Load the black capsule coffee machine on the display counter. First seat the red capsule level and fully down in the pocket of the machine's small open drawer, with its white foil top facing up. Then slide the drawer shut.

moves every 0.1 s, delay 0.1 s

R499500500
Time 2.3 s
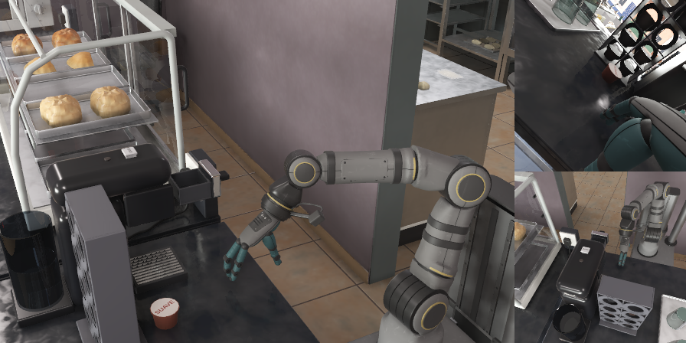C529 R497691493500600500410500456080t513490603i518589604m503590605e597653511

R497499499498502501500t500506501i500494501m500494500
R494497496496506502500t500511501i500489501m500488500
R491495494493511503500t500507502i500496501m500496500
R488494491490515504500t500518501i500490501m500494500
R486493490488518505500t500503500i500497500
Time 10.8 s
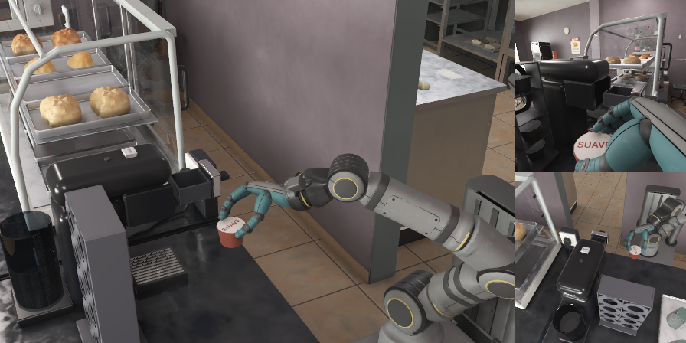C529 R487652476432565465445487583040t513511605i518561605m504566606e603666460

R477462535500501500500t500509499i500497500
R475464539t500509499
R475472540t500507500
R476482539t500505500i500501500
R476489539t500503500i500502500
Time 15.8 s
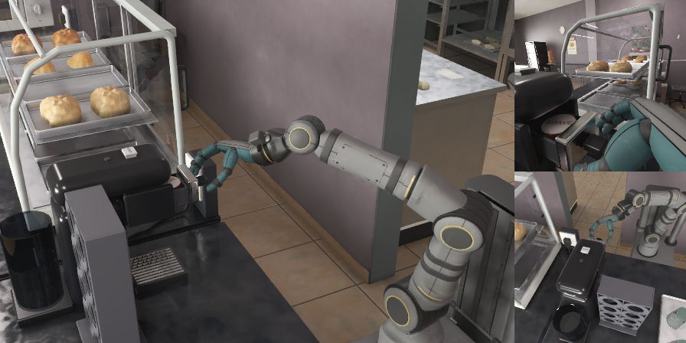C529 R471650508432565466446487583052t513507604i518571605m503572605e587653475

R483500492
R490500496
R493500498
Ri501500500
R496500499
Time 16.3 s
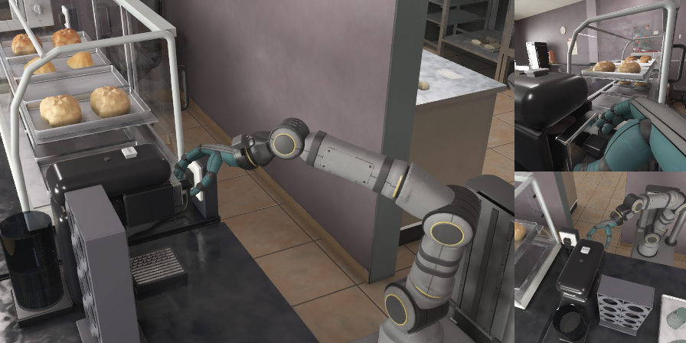C529 R465649505432564466446487583052t513507604i517572605m503572605e582652477

R497500499
R497500499
R497500499
R497500499
R497500499
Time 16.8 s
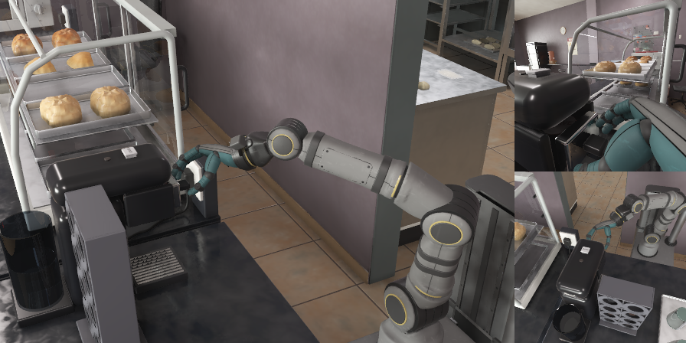C529 R464649505431564466446486583052t513507604i518571605m503572605e582652478

R497500499
R497500499
R497500499
R497500499
Ri501500501
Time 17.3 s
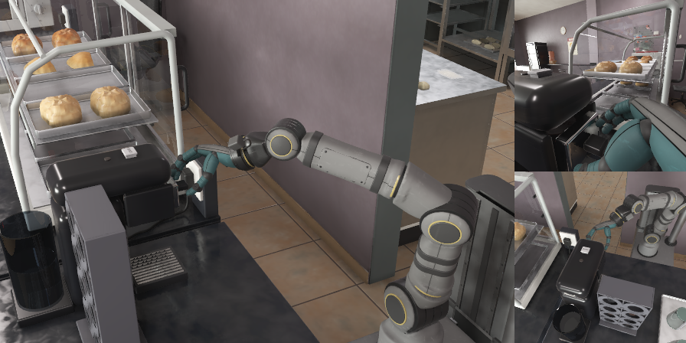C529 R463649504431564466446487583052t513507604i518572605m503572605e581651478

hold
hold
R511499506t500496501i501506500m500504500
R527496513t500490500i501513499m500510500
R544493522i500511499
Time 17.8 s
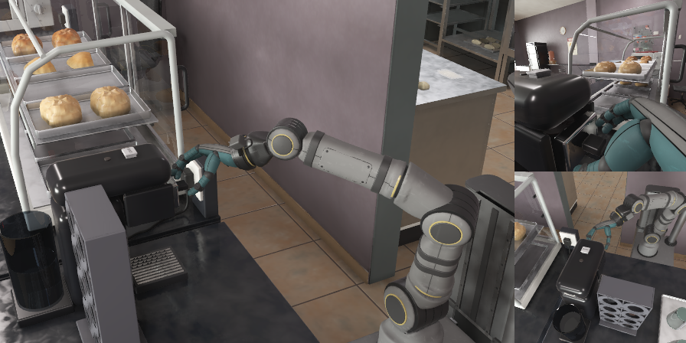C529 R465649505431564466446487583058t513504604i518575606m503574605e582652478

R553491526t500495500i499505499
R551492525i499500500e524508489
R543494521
R527496513i500499500
hold
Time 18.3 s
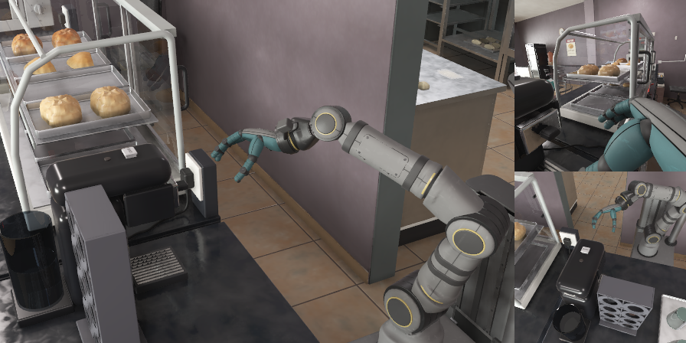C529 R486646515431564466446486583072t513497604i517582605m503582605e593655473

hold
R499500501500500499500
hold
hold
hold
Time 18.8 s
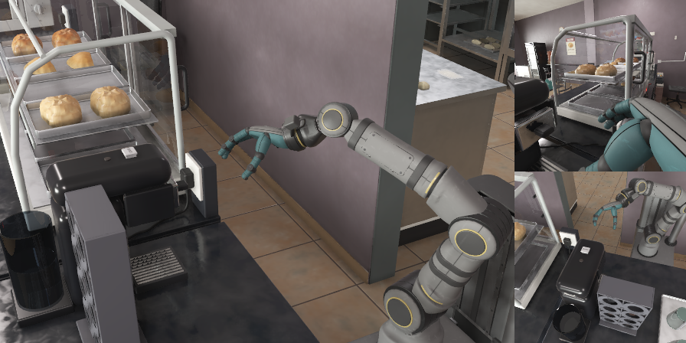C529 R488646516432565466446487583072t513497604i518581605m503582605e594655473

hold
hold
hold
hold
hold
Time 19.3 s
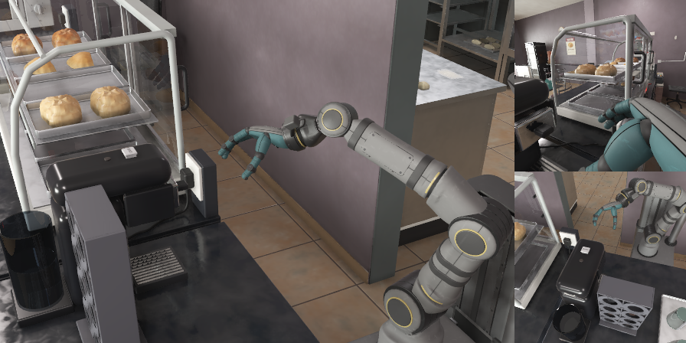C529 R488646516432565466446487583072t513497604i518581605m503582605e594655473

hold
hold
hold
hold
hold
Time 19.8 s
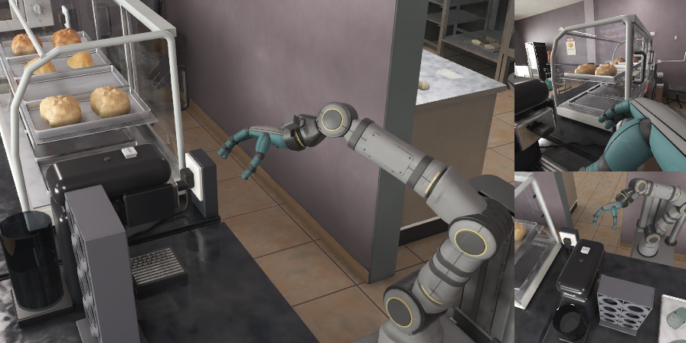C529 R488646516432565466446487583072t513497604i518581605m503582605e594655473

hold
